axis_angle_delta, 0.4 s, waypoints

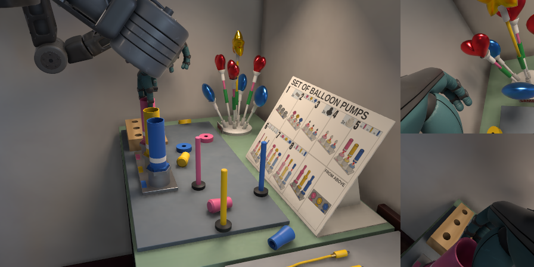R 328 117 963, 0 0 -100, -11 99 0, 38, tips 15 19 124, 24 72 125, 6 72 125, -10 42 56. L 477 350 1014, 0 -1 -100, -81 -58 1, 56, tips 15 -11 125, 23 -82 126, 6 -83 125, -10 -40 66. Base. Camera 209 -912 1285, 25 89 -38, 96 -27 -1

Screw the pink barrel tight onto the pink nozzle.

right position: 0.0 0.1 0.0; rotation: 0.02 0.01 -1.00 46.1; gripper: 2.3; thumb: 0.2 1.9 -0.4; index: -0.1 -1.0 -0.2; middle: 0.0 -0.8 -0.3; ring: -0.1 0.1 -0.1
left position: 0.0 0.0 0.0; rotation: 0.98 0.07 0.19 0.1; gripper: 5.7; thumb: 0.0 0.0 0.0; index: 0.0 0.0 0.0; middle: 0.0 0.0 0.0; ring: 0.0 0.0 0.0
base: 0.0 0.0 0.0
